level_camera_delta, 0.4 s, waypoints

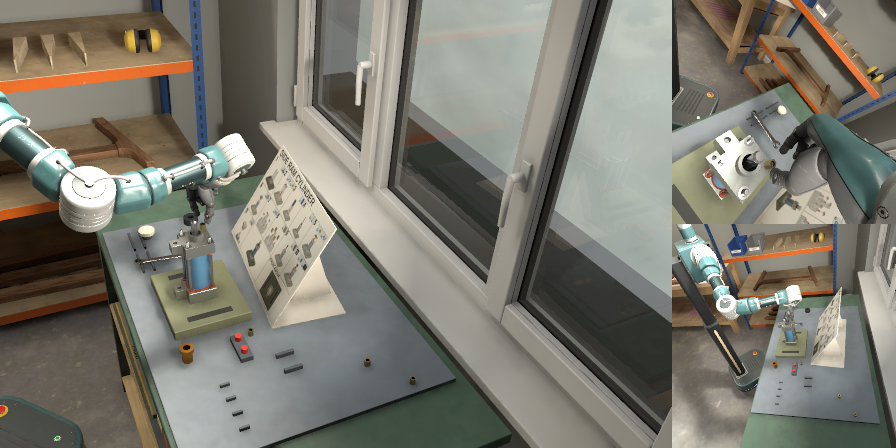R -265 891 1339, 0 100 0, -74 0 68, 12, tips 15 28 125, 15 66 125, 7 44 74, -10 40 66, -21 39 59. Base. Camera 1920, 3 56 83, 100 -6 0

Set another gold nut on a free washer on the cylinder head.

R500455499500500500501t500500500i500500500m500500500r500500500l500500499 B500500500
